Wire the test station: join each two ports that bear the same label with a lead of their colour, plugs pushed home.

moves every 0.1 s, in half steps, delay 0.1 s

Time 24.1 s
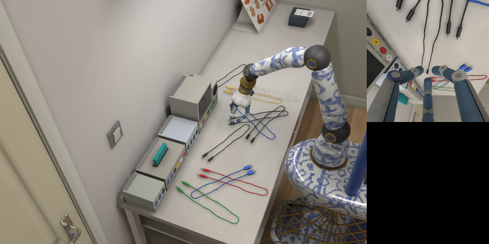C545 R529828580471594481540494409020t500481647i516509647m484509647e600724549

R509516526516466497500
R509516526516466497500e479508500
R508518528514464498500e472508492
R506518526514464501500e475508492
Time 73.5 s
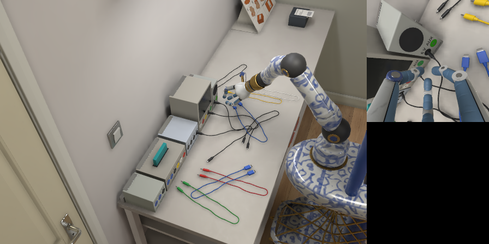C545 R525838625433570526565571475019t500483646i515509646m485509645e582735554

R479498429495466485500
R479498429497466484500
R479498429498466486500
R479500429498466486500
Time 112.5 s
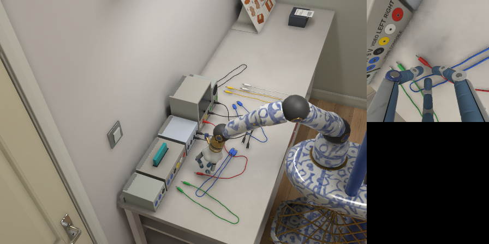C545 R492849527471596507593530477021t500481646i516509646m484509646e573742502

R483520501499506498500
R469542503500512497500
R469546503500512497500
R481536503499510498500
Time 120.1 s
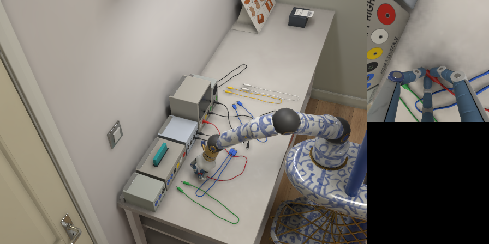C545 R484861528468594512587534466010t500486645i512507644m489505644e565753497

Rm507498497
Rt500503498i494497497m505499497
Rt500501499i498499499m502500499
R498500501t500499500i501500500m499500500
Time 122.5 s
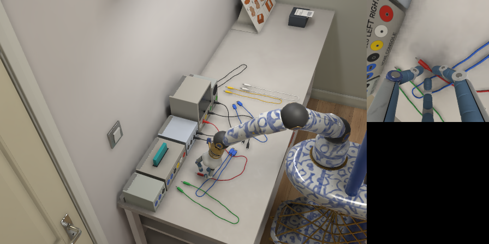C545 R490855526471595512587532463021t500481647i516509647m484509647e570747496

R484520506497510497500
R493516504
R497512500
R498508501500500500500
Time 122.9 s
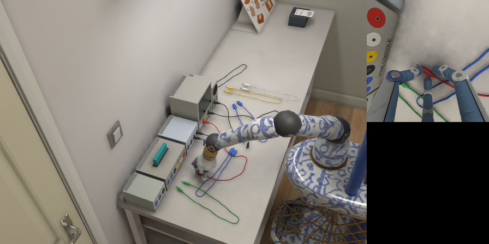C545 R486859527476596513585528455022t500481647i516509647m484509647e565754495

hold
R497504503
R497504503
hold
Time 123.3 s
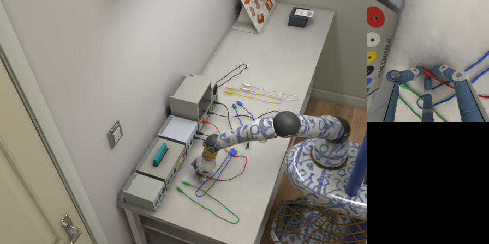C545 R486860527475596513585528455021t500482646i516509647m484509647e565754495

hold
R498504501502500506500
R498506501508500512500
R500506500505500509500
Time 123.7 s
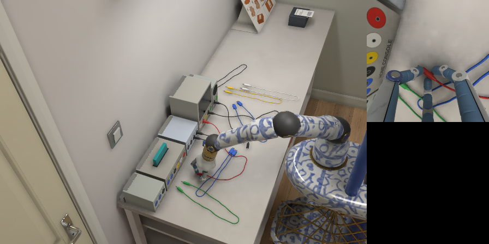C545 R485860527474595514584530455021t500482646i516509647m484509647e565754495

hold
Ri500501500m499501500
hold
Rt500503500i498500501m502500501
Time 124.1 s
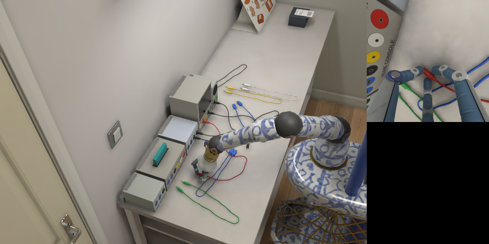C545 R485860527470594516583534456020t500481647i516508646m485508646e566754493

R497504503501500502500t500505500i497499501m503499501
Rt500505500i496499501m504498501
R496508501504502505500t500505500i496498500m504498500
R496508501505506509500t500505500i495498500m501500500
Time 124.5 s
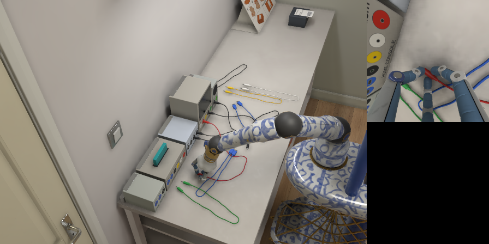C545 R485860527469594516583535456014t500485647i513507647m487507647e566754493

R498508501505506509500t500501499i498499499m502499499
R498508501504502505500t500503498i494497497m506496497
R498504501503500503500t500506497i491495495m510494495
R498500501t500506497i490495495m511494495
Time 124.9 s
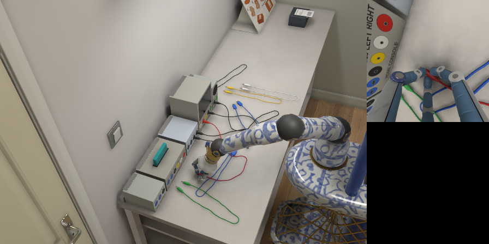C545 R484860528465591520579541455010t500488646i512506647m488506646e567754491

Rt500506497i490495494m511495494
R500500500t500500499i495499497m505499497
hold
hold
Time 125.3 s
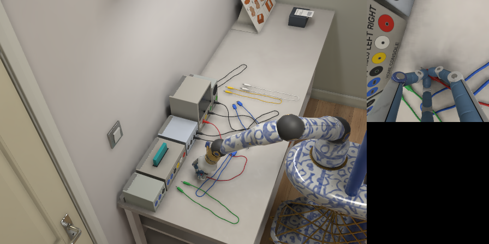C545 R484860528464591521579542455003t500492644i510503645m490503645e567754490

R501502502i495500498m505500498
Rt500497501i498501499m502501499
R500502500t500492502i504504501m497504501
Rt500489503i507507502m493507502
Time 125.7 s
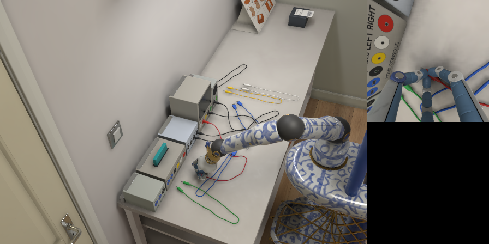C545 R484860528464591521579542455004t500491644i510503645m490503645e567754490

R500498500t500491502i508507502m493507502
R500492500i506505501m494506501
R500492500m495504501
Ri501501500m499501500
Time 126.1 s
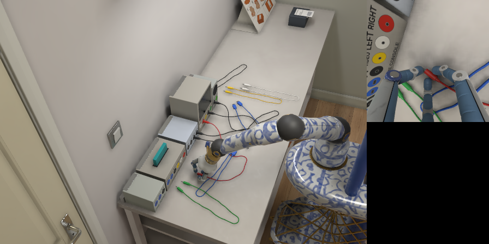C545 R484860528464591521579542455024t500480646i517510646m483510647e568754490

Rm500499500
Ri499499500m501499500
R503498500t500502500i498499500m502498500
R510488497497500497500t500505498i494496497m506496497
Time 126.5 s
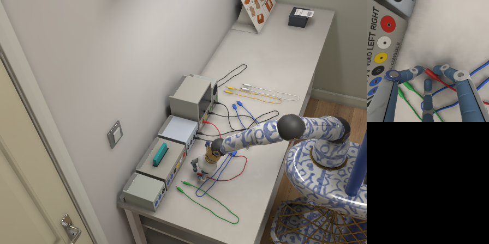C545 R484859528464591521579542455026t500479646i518511647m482511647e568754490

R518478490495500491500t500502500i498499500m502499500
R528474484494500490500t500505498i493496497m507496497
R533480480492500488500t500499501i502501501m498501501
R524488488t500498501i502501501m498501501
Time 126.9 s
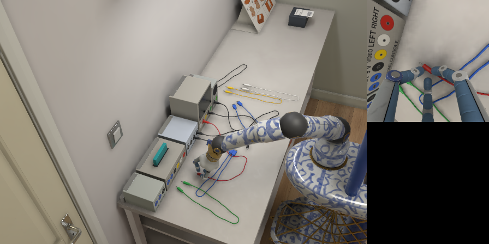C545 R488856525468593518581536454017t500483646i514508645m486508646e570750490

hold
hold
hold
R485508507499500496500
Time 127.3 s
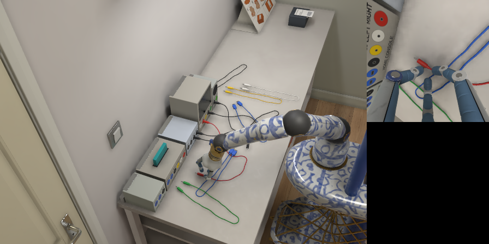C545 R491854524471594516582533453020t500482647i516509646m484509646e572749490

R472518513496498493500
R475524514496498493500
R487522509
R494516502
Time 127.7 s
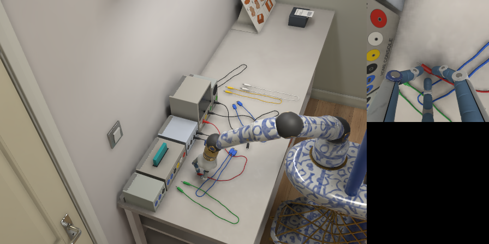C545 R487858526476596514584528453021t500481647i516509646m484509646e567753492

R496512501
R498508501
R498504501
R497504503
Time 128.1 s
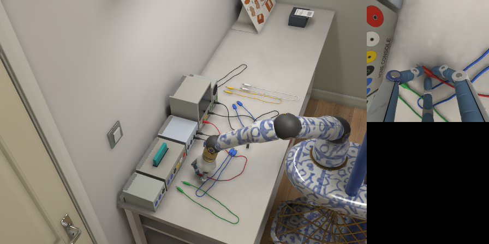C545 R486860526475596514584528453020t500482646i516509646m484509646e565755493

R495502504
R497502505
R497504505t500498501
hold
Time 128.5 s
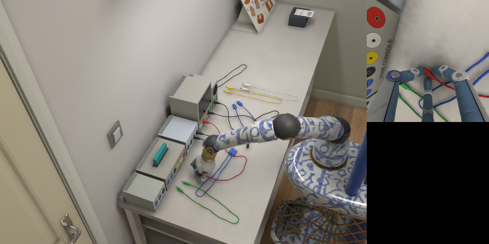C545 R485860527475596514584528453020t500483646i516509646m484509646e564755493

hold
Rt500497501
Rt500497501
Rt500498502
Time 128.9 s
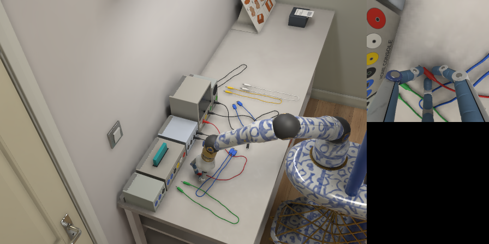C545 R485860527475596514584528453020t500481646i516509646m484509646e564756494

hold
hold
R498504501503500503500t500501500i498499500m502499500
R497504503504500507500i496498500m504498500
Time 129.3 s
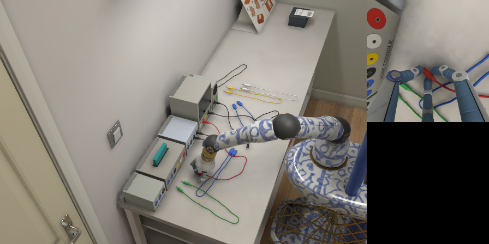C545 R485860527475596514584529453021t500481647i516509646m484509646e564756494

R497506503506500510500
R498506501508500512500i496498500m504498500
R500506500506500510500t500502499i499500500m501500500
R498506501505500509500t500506498i496498498m504498498
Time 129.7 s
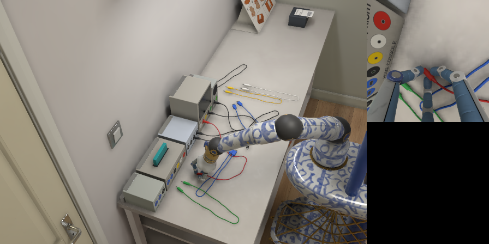C545 R484860527467593518581537455015t500482647i513507646m488507646e566755491

R498502501t500509496i492496496m507496496
R498498501i491496495m509496495
Rt500507497i490495495m510495495
R500498500i490495495m511495495
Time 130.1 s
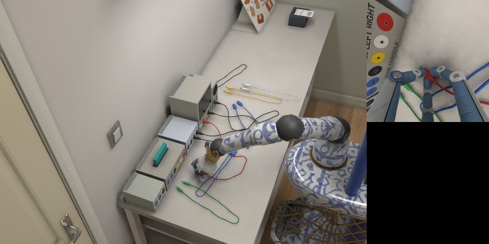C545 R484860528465592520580540455010t500487645i512506645m488506645e567754491

Rt500504499
Ri489496495
Rt500506497i487495493m513495493
R500494500t500509495i483493490m516493490
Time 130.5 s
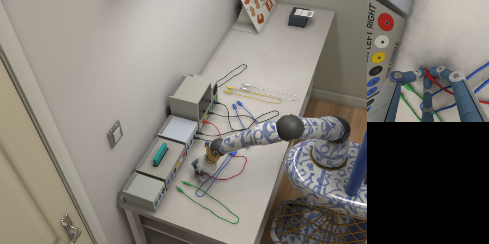C545 R484860527465591520580540455010t500487645i512506646m489506646e567754490

R500486500m517493489
R501476502t500508496i481493488m519492488
R500470503503500503500t500507497
R501462507506498513500m519493488
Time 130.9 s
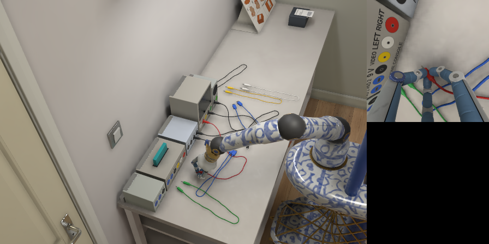C545 R484856528465591520580541456007t500490644i511505645m489505645e568753490

R503456513512496524500t500506497i481493488
R506458526516496528500i480494488
R506468537515496530500m520494488
R503486550515496530500
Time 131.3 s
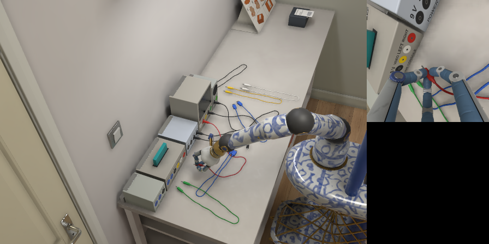C545 R484847532449582527572558462007t500490644i511505645m489505645e575746490

R499500554516496531500e486476573
R486514546516496531500e468500567
R476524534515496530500t500505498i479494488m521494488e456520550
R475528524510496521500e457530529
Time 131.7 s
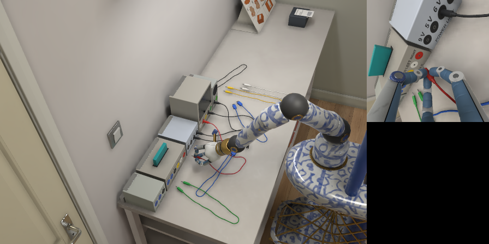C545 R482848542431565534558576472007t500490644i511505645m489505645e572741504

R480526514505498512500m521495488e468528514
R490514506e481518506
R495504504500500503500t500504498i479495487e494506502
hold
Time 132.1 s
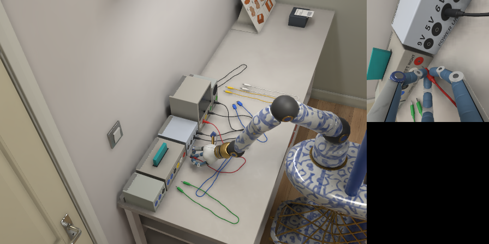C545 R479852545426558535552582475007t500490644i511506645m489506645e565747508

R500500500
Ri479496488m521495488
R494498502499500496500t500503499
R487496506498500494500
R485498507498500494500
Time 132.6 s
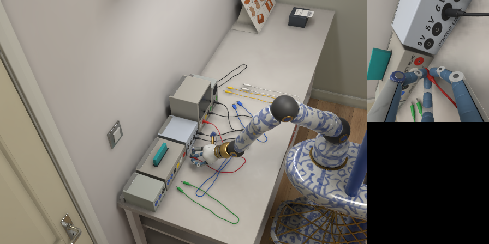C545 R478852545427558535553581475007t500490644i511506645m489506645e565747508

R488498505499500496500m521496488
R491500505t500502499
R490500503499500498500
R491500505
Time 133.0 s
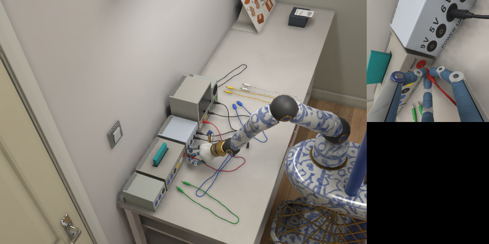C545 R475852547429561534555579474007t500490644i511506645m489506645e564747509

R493498504m522496487
R494498502
Rt500501499
Rt500501500i478496487
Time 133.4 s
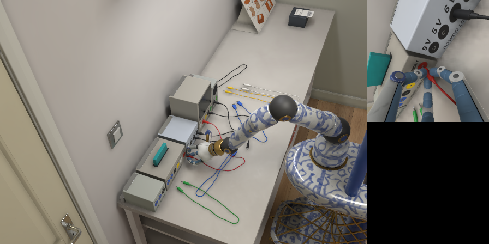C545 R474852547429562534556579474007t500490644i511506645m489506645e564748509

hold
Rt500504499i473492482m527492482
R494500502t500508496i469489476m532489476
R491500505i468489475m532489475
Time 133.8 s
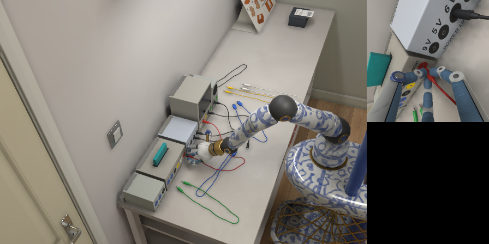C545 R474852547429562534556579474007t500490644i511506645m489506645e564748509

R487500506
R485500507i470491479m530491478
R487502506
R485502507t500506497i470491478
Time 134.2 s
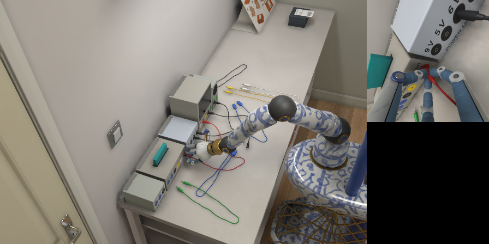C545 R472852548429562534556579474006t500492643i510507645m489507645e563749510

R485502507t500505498m531490477
Rt500504498m531490477
hold
hold
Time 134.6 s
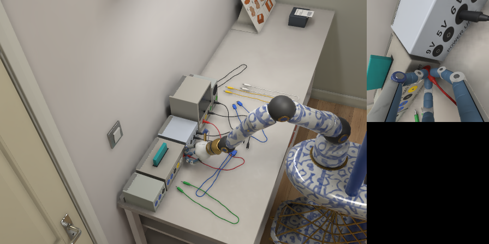C545 R471852549429562534556579474006t500492643i510508645m490507645e563749510

R496502501t500502500i484494491m517494491
R498500501t500500501i499500500m501500500
R498498501t500499500i500501500m499501500
R498500501501500502500t500498500i501501500m499501500
R506504498505500512500t500497499m499501499
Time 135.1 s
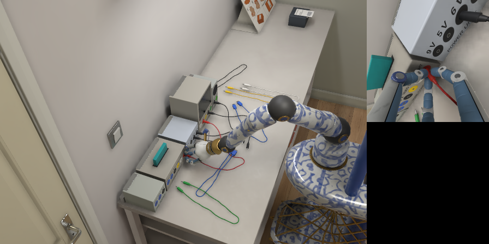C545 R471851549429561534556579474010t500492644i512509646m487509646e563749510

R513506494508500519500t500497500i501501500
R518506493512500526500t500497500i502502499m498501499
R518506493513500531500e484534472
R516506491514500532500t500497501i501500500m499501501e481542466
